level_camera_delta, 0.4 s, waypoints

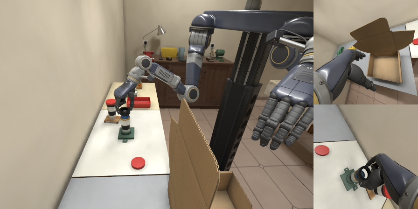R -131 395 667, 0 100 -1, -79 0 -62, 30, tips 15 16 125, 16 77 125, 7 45 63, -10 42 56, -22 42 51. L 260 197 288, 0 100 0, 79 0 61, 96, tips 15 12 123, 21 -106 124, 4 -106 125, -13 -107 122, -28 -104 102. Base. Camera 1342, 2 47 88, 100 -5 0

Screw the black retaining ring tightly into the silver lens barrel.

R501511500500500500485t500511498i501489498m500499501r500500500l501499501 L500500500 B500500500
